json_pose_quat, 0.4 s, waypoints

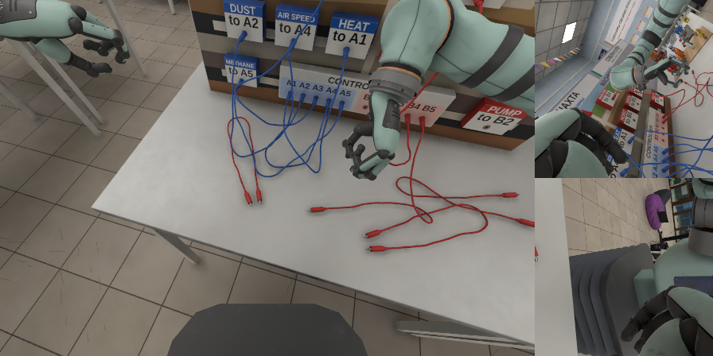R 398 -131 187, -4 50 -87, -100 -10 0, 7, tips 14 25 90, 15 53 91, 5 36 62. L 480 210 308, 30 -40 -87, -6 90 -44, 7, tips 15 -26 90, 15 -54 91, 6 -37 63. Base. Head 0 46. Camera 178 3 501, 52 0 -85, 0 -100 0
{"right": {"position": [0.398, -0.131, 0.187], "rotation": [0.175, -0.716, 0.648, 0.189], "gripper": 0.007, "thumb": [0.014, 0.025, 0.090], "index": [0.015, 0.053, 0.091], "middle": [0.005, 0.036, 0.062]}, "left": {"position": [0.480, 0.210, 0.308], "rotation": [0.140, -0.065, 0.964, -0.217], "gripper": 0.007, "thumb": [0.015, -0.026, 0.090], "index": [0.015, -0.054, 0.091], "middle": [0.006, -0.037, 0.063]}, "base": [0.000, 0.000, 0.000], "head": [0.000, 0.810]}

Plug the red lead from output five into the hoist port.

{"right": {"position": [0.398, -0.131, 0.057], "rotation": [0.174, -0.719, 0.645, 0.191], "thumb": [0.014, 0.024, 0.090]}, "left": {"position": [0.480, 0.208, 0.308], "index": [0.015, -0.053, 0.092]}, "head": [0.001, 0.810]}
